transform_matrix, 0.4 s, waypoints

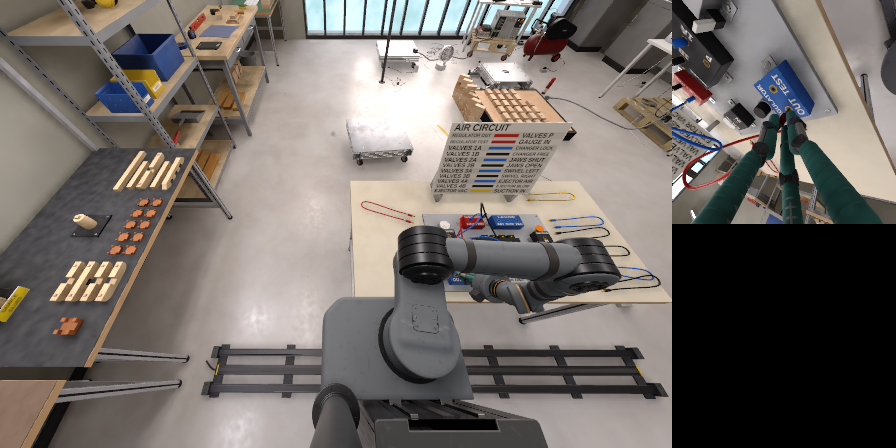R 333 -353 78, 54 3 -84, -84 -11 -54, 14. Base. Head 0 57. Camera 10 169 971, 54 0 -84, 0 -100 0
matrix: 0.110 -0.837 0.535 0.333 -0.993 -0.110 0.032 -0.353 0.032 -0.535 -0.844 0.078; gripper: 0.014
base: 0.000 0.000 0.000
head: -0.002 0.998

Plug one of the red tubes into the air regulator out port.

matrix: 0.110 -0.838 0.535 0.334 -0.993 -0.110 0.032 -0.353 0.032 -0.535 -0.844 0.072; gripper: 0.000
